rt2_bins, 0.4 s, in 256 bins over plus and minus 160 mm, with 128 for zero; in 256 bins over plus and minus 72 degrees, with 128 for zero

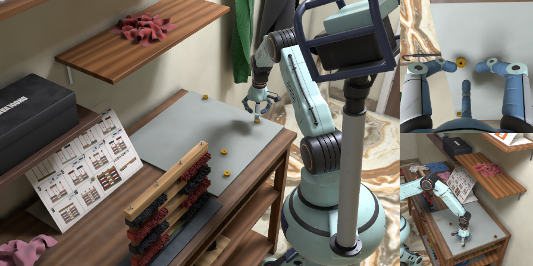R 192 -543 61, 0 1 -100, 85 53 1, 38, tips 0 -27 133, 23 14 133, -23 13 133. Base. Camera 183 1177 1289, 12 -78 -61, -99 -14 -1

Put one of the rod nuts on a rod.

0 125 119 123 128 128 129 186 128 128 128 128 128 128 128 128 128 128 128 128
